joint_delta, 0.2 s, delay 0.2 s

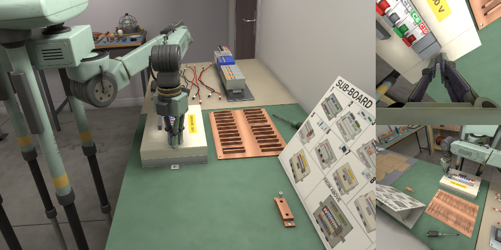R joints -46 103 71 142 -113 -91 26, 470 -130 80, 0 0 -100, 83 -56 -1, 9. Torso joints 616. Base. Camera 521 -891 527, -1 88 -47, 100 -2 -6

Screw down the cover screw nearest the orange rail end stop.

R537425479494527427976491 B500500500
